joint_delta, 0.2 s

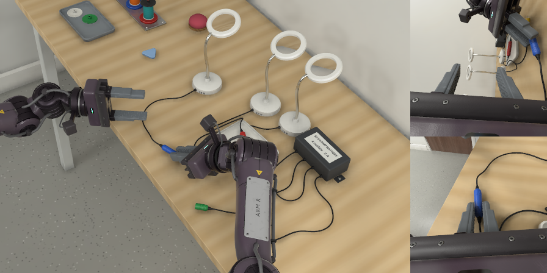R joints 79 36 -73 59 -56 31 -136, 686 -110 23, 24 80 -54, 96 -29 1, 13. L joints 90 27 -120 59 40 35 -162, 705 -8 126, 29 -96 4, 4 -3 -100, 60. Torso joints 528. Camera -186 -461 1106, 64 21 -74, 36 -93 4

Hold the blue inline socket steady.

R495498498496505502498514 L500500500500500500500500
